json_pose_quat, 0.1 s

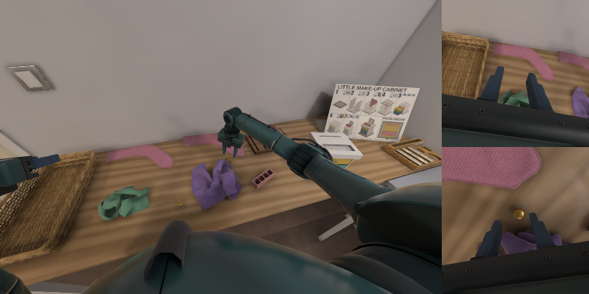R 580 -191 64, 1 2 -100, -66 -75 -2, 44. L 465 355 301, 83 -8 -55, -10 -100 0, 38. Base. Head -15 44. Camera 109 -21 587, 70 -19 -69, -26 -97 0
{"right": {"position": [0.580, -0.191, 0.064], "rotation": [0.011, -0.936, 0.351, -0.002], "gripper": 0.044}, "left": {"position": [0.465, 0.355, 0.301], "rotation": [0.024, 0.880, -0.042, 0.472], "gripper": 0.038}, "base": [0.000, 0.000, 0.000], "head": [-0.261, 0.768]}

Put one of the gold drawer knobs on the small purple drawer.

{"right": {"position": [0.578, -0.191, 0.061], "rotation": [0.012, -0.937, 0.349, -0.001]}, "head": [-0.259, 0.768]}
